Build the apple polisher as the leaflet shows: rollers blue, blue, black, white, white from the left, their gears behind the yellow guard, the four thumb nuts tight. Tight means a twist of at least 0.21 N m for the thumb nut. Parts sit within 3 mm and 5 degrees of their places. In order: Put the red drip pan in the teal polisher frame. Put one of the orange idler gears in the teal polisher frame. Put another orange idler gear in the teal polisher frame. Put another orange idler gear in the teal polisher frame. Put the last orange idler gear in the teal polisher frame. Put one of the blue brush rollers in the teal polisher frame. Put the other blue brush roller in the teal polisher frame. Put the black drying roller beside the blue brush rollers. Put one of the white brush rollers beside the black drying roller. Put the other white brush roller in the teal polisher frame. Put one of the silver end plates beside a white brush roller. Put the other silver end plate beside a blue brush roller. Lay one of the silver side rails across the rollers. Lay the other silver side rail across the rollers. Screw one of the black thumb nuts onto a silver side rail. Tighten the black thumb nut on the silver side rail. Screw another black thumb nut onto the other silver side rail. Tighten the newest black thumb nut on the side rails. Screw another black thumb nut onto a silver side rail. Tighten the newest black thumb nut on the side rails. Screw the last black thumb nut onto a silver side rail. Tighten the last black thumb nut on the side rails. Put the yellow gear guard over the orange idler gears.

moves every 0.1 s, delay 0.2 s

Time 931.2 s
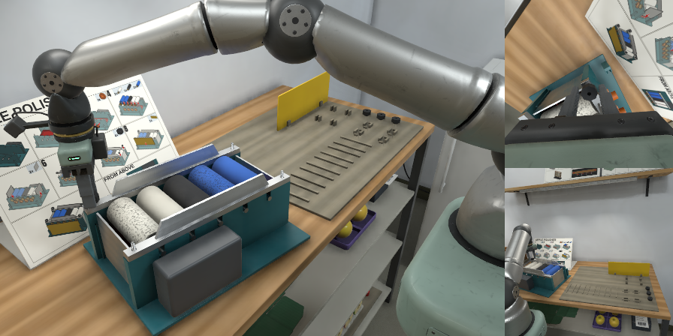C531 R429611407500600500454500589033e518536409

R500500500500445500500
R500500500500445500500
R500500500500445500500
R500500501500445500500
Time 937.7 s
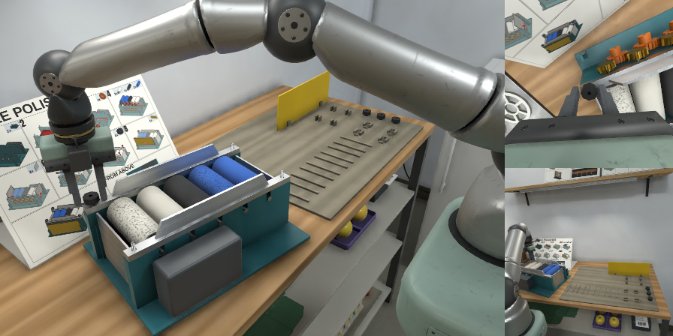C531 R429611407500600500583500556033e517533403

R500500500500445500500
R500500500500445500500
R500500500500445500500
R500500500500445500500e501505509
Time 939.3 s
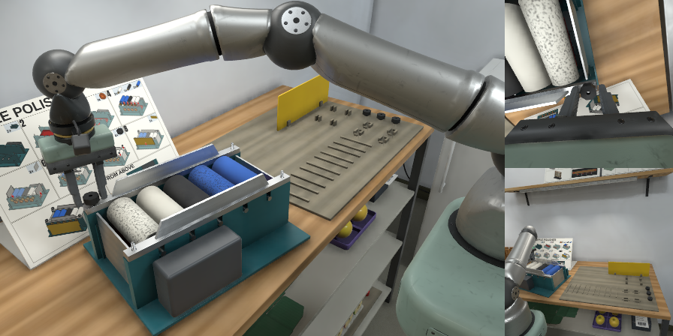C531 R429611407500600500430500429033e518540415

R500500500500470500500
hold
R500500500
hold
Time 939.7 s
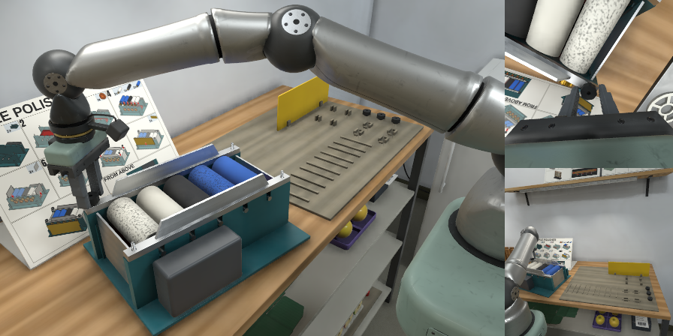C531 R429611407500600500481500402033e518541416

R500500500500500500467
hold
hold
hold
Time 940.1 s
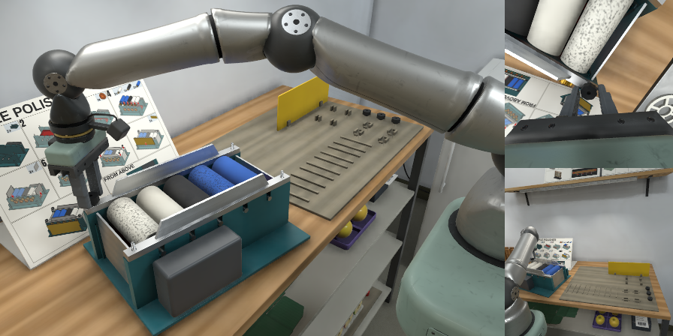C531 R429611407500600500481500402026e518541416

R500500500500506500500
R500500500500526500500
R500500500500545500500
R500500500500553500500e500497497
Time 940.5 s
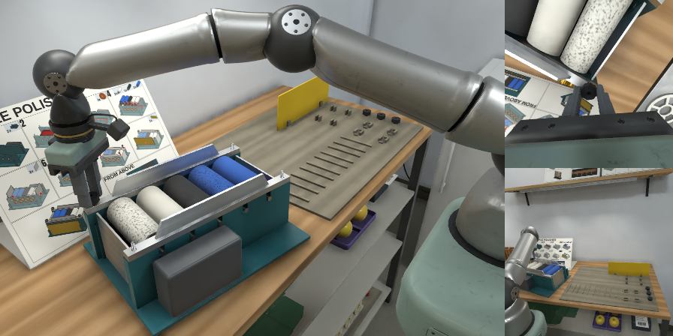C531 R429611407500600500472500404026e518541415

R500500499500555500500
R500500499500555500500
R500500499500555500500
R500500500500555500500
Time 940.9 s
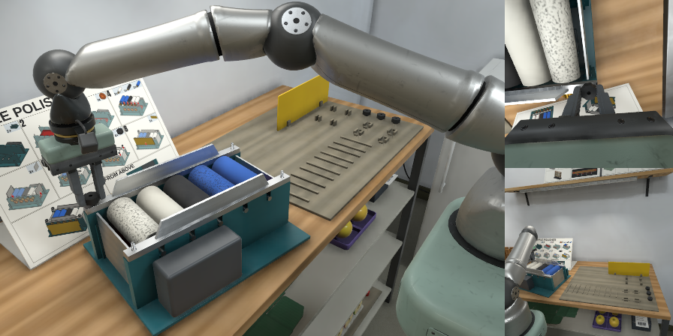C531 R429611408500600500412500453026e518539413

R499500500500555500500
R499500500500555500500
R499500500500555500500
R499500500500555500500e499498496
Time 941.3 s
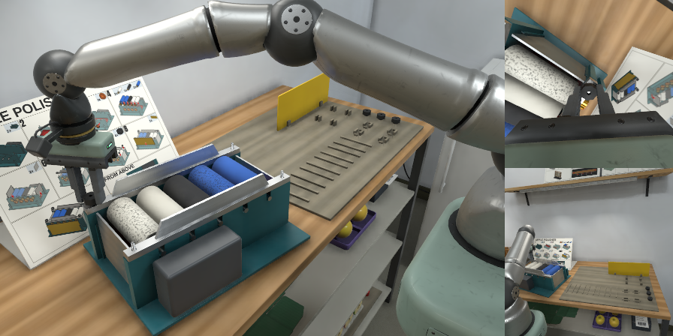C531 R429611407500600500406500534026e518537410

R499500500500555500500
R499500500500555500500
R499500500500555500500
R499500500500555500500
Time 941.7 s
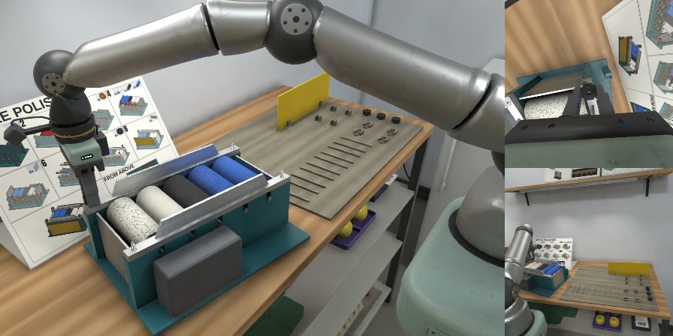C531 R429611407500600500463500593026e518535408

R499500500500555500500
R499500500500555500500
R499500500500555500500
R499500500500555500500
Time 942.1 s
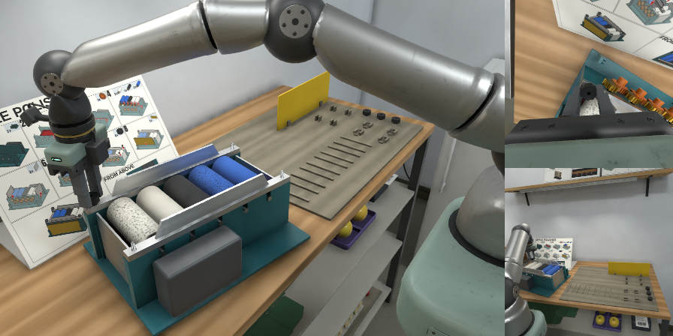C531 R429612407500600500544500590026e517534404

R499500500500555500500
R499500500500555500500
R499500500500555500500e499499494
R499500500500555500500
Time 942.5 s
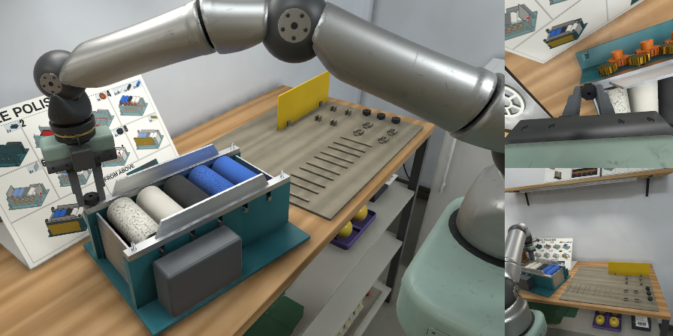C531 R429612407500600500596500527026e517533400

R499500500500555500500
R499500500500555500500
R499500500500549500500
R499500500500529500500
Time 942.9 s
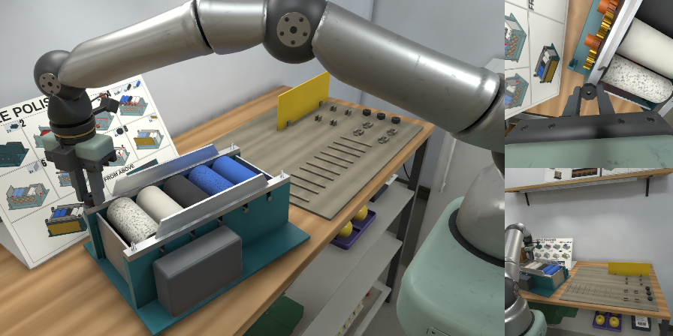C531 R429612407500600500585500447026e516532397

R499500500500510500500
hold
hold
hold
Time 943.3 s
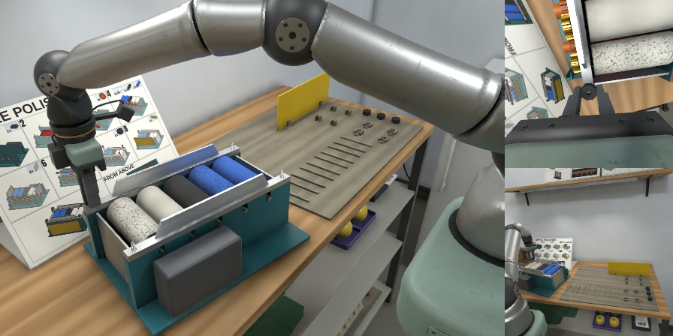C531 R429612407500600500559500420026e516532395

R499500500500499500515
R499500500500499500508
hold
R501500500
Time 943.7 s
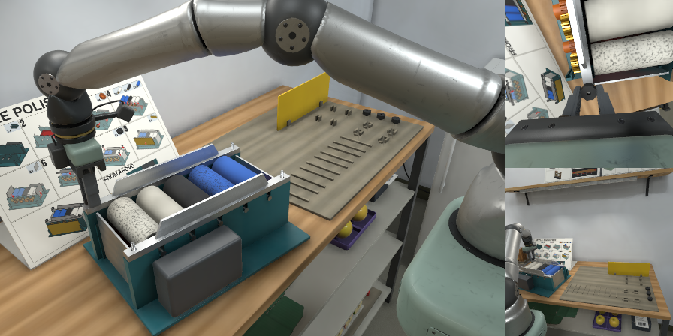C531 R429612407500600500560500420041e516532395

R501500500500491500500
R500500500500470500500
R500500500500452500500
R500500500500446500500
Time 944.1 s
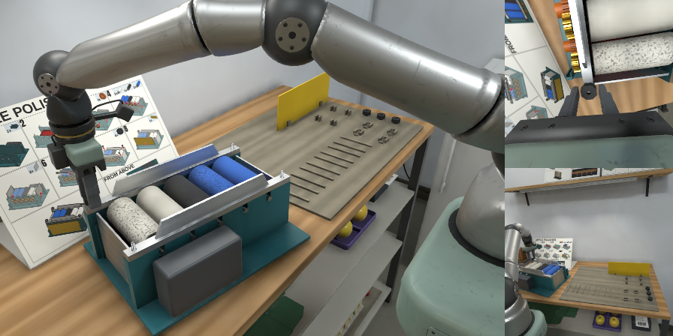C531 R429612407500600500569500427034e516532396

R500500500500445500500
R500501500500445499500
R500500500500445500500e501504512
R500500500500445500500
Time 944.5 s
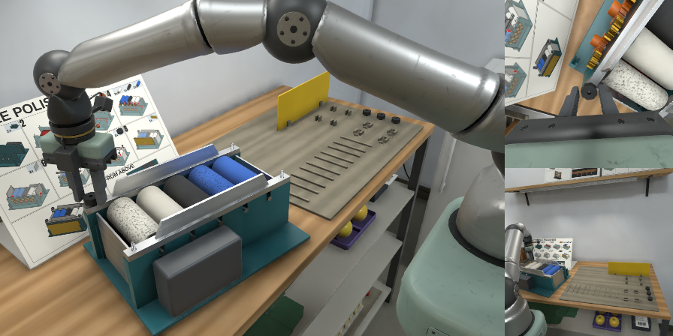C531 R429612407500600500600500500034e517533400

R500499501500445500500
R500500500500445500500
R500501500500446500500
R500501500500446500500
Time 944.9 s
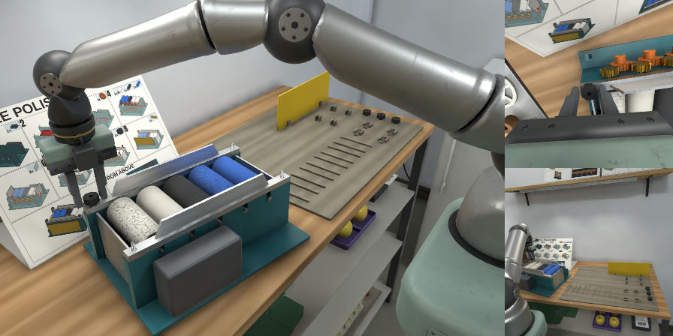C531 R429611407500600500566500575034e517534404

R500500500500445500500
R500499500500445500500
R500500499500445500500
R500500500500445500500
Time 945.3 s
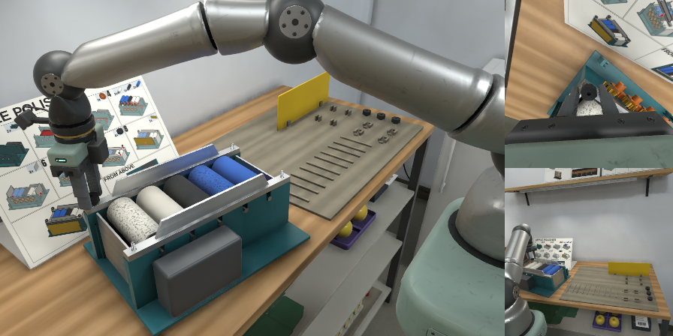C531 R429612407500600500489500599034e518535407

R500500500500445500500
R500500500500445500500e501505509
R500501500500445500500
R500500500500446500500
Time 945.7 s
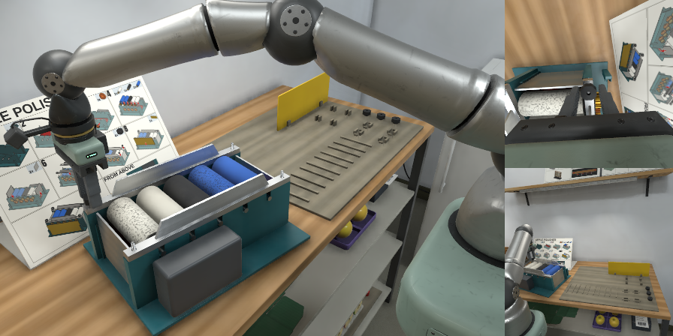C531 R429612407500600500419500558034e518537410

R500500500500446500500
R500500501500445500500
R500500500500445501500
R500500499500445501500
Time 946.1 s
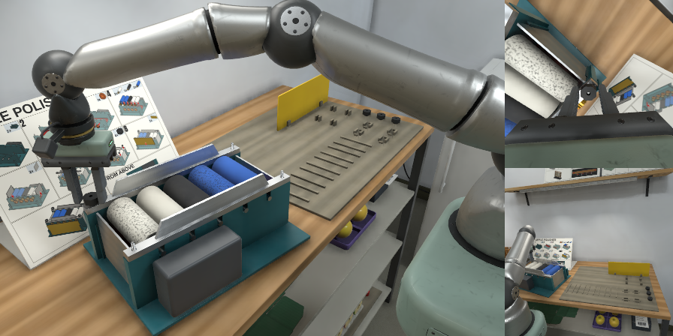C531 R429612407500600500402500479034e518539413

R500500500500445500500e500507507
R500501500500445500500
R500501500500454500500
R500499500500475500500
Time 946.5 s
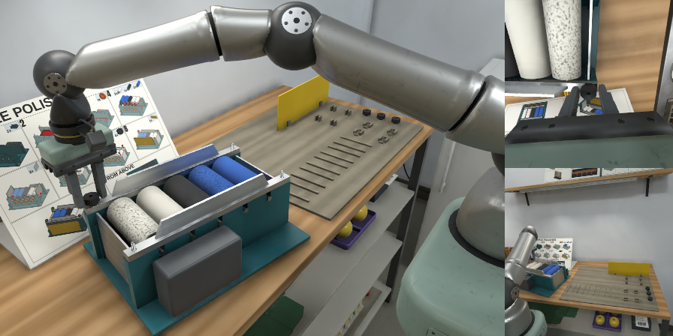C531 R429612407500600500450500413034e518541416

hold
hold
R500500500500500500467
hold
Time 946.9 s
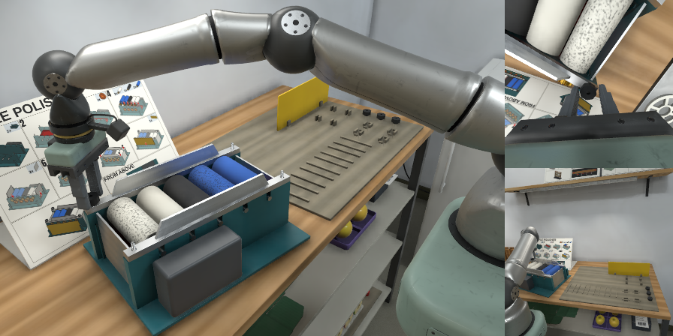C531 R429612407500600500481500402034e518542416

R500500500
hold
R500500500500502500500
R500500500500518500500
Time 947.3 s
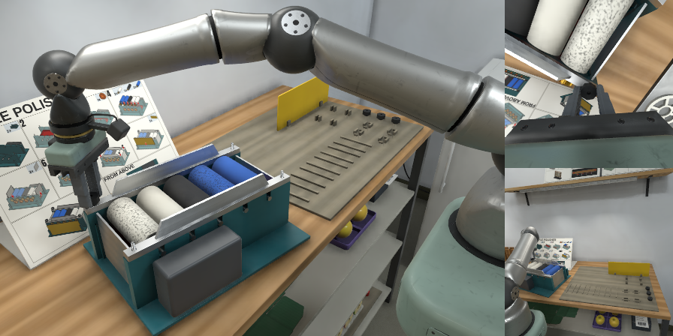C531 R429612407500600500481500402026e518542416

R500500500500538500500
R500500500500549500500
R500500499500551500500
R500500499500551500500e500497497
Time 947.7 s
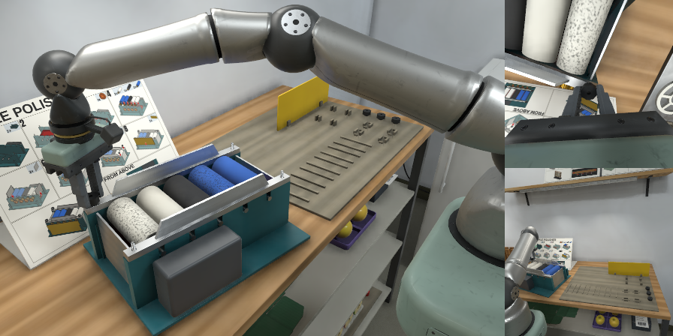C531 R429612408500600500445500416026e518540415

R500500499500551500500
R500500500500551500500
R500500500500551500500
R499500500500552500500
